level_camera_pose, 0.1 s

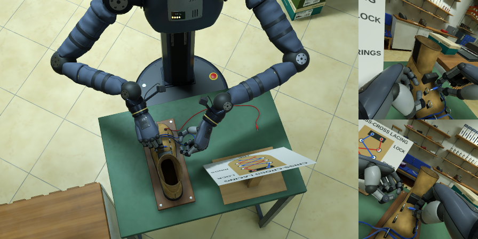R -75 1472 544, 31 89 -33, 24 -41 -88, 0, tips 15 39 125, 16 55 126, 6 45 63, -10 43 56, -22 42 51. L -11 1482 548, -83 55 -10, -11 2 99, 5, tips 18 -33 106, 18 -62 108, 7 -44 74, -10 -41 66, -21 -39 59. Base. Camera 1589, -1 92 40, 100 1 0
R481868386531589467524459412000t500500500i500500500m500500500r500500500l500500500 L497870387417555490489502599005t500500500i500500500m500500500r500500500l500500500 B500500500

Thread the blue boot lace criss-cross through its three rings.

R482869386532588466521458412000t501513496i502487495r500499500l501499501 L497871387417555488488504599005t500501500r500500499
